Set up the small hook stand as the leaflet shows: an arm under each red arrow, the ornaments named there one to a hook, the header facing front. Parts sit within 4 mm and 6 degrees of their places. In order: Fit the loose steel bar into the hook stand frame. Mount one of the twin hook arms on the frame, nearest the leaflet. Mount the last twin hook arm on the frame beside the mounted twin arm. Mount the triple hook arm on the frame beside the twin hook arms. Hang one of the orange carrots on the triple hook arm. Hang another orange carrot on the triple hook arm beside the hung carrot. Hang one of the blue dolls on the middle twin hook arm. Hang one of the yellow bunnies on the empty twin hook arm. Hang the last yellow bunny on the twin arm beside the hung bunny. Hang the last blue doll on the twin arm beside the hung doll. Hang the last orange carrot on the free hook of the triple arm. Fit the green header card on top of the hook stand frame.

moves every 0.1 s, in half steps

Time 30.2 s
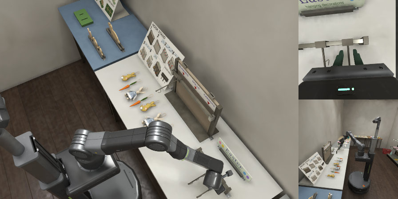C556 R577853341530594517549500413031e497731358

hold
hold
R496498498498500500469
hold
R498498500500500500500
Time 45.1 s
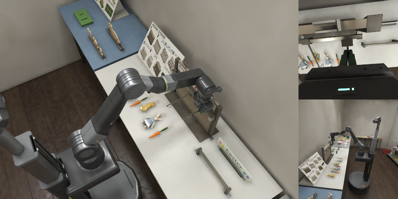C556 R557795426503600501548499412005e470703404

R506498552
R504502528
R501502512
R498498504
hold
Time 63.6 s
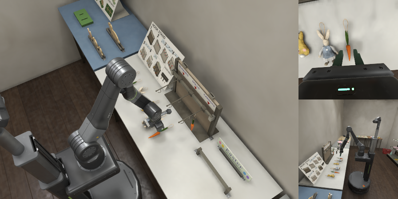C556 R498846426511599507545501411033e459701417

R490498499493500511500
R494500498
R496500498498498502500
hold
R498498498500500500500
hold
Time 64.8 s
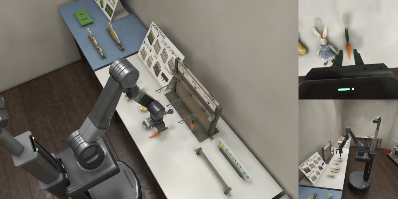C556 R498852426500600500546500411033e464707421

R508564503493500513497
R504554502
R500540500
R500524498
R500510500
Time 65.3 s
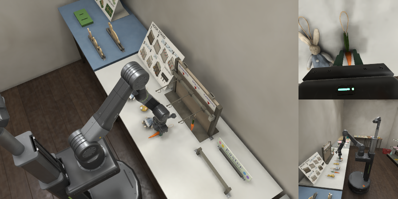C556 R499865427494600497546500411030e473718426

R500502500500500500497
hold
R498498498500500500497
hold
R500498500500500500497
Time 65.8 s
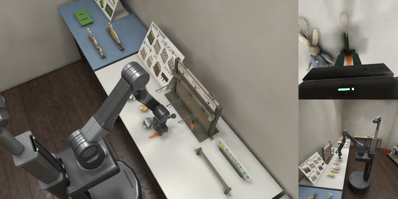C556 R499865427494600497546500411024e473719427

R500498500
R498494498500500500497
R494468494502500498500
R491442493504500496500
R495436492509500485497
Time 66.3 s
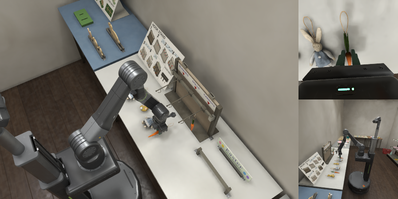C556 R499859426495600498546500411019e469713424

R505448492516500475500
R516466493520500471500
R522482494520502471497
R524488494522502468500
R522488494522502468500
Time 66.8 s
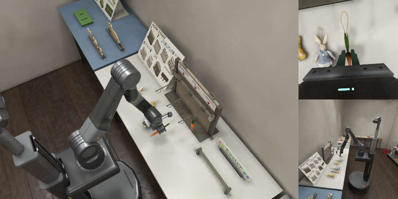C556 R503850425521597515546504411017e464705417

R522486492520502469500
R522486492520502469497
R522484492520502467500
R522484492518504465500
R523482490514504465500
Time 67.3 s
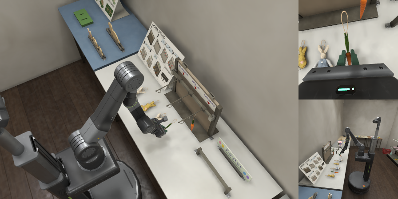C556 R509847423549582530545506411015e468708417

R523484490511504463500
R523482490511506463500
R521482488509508463500
R519482489507510463500
R519484489507510463500
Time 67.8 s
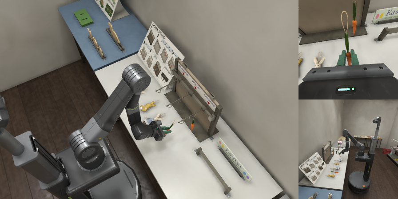C556 R516842420575558533541499409015e475718423

R519482489510512465500
R517482489512514465500
R515482489512514465500
R515484489512514467500
R511486491510512473500
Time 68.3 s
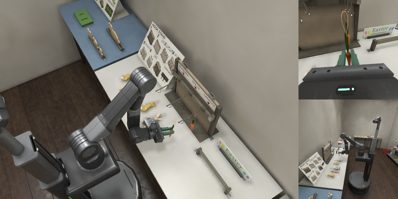C556 R521838417592528527529497404015e481735432

R508490493511510479500
R504492496509506485500
R502494496505504490500
hold
hold
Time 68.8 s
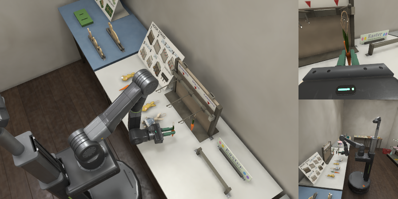C556 R522836416596515523523500403015e483742435

R500498500
hold
hold
hold
R523500510
R546500523500502498500
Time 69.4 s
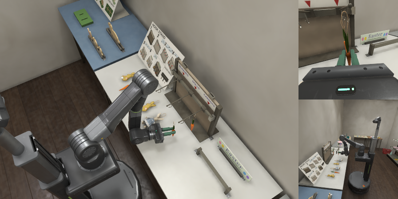C556 R524836417596515523523500403015e483741435

R554498526
R550498525
R541498509
R529500492
R519500487
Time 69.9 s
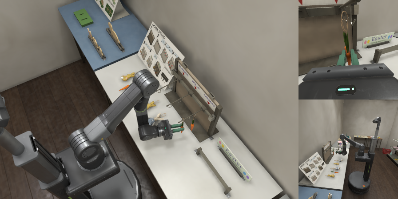C556 R537836421597514522522500402015e485737430

R513498491
R512498499
R514500505
R515506509
R515512507
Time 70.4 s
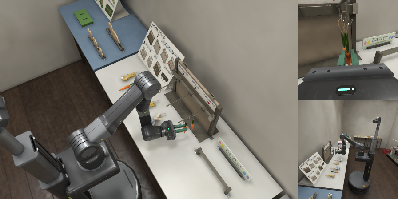C556 R541837421597514522522500402015e486737428

R510516505
R506516504500500500518
R502510502
R500504500
hold
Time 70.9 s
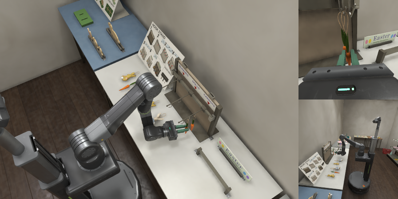C556 R543840423597514522522500402015e487741429

hold
hold
hold
hold
hold
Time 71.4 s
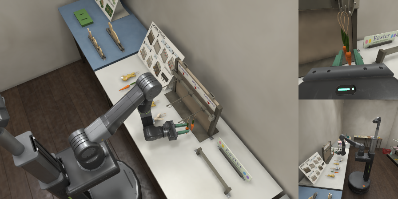C556 R543841423597514522522500402033e487741429

R467498492
R435500487500498502500
R421502490495494510500
R425504495489490521500
R438506504488486527500
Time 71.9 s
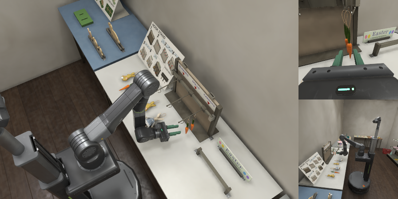C556 R528841421594523525526498404033e484739433

R451508516490484531500
R460506523492482533500
R464506527492482533500
R468506530494484534500
R468506532496486534500
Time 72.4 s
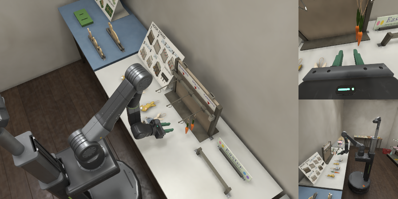C556 R518843426580549535540500408033e475723429

R466504532494486534500
R466504532495488536500
R464504533493490537500
R462504533490490535500
R462504533488492535500
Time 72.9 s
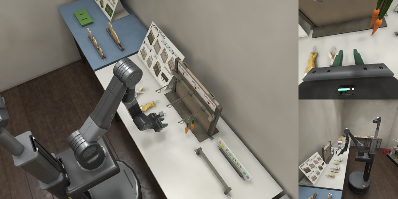C556 R508845436553575539549510413033e465709424

R462504533484494535500
R462504533480496533500
R460504533480496531500
R458502531480496529500
R464500525478496526500
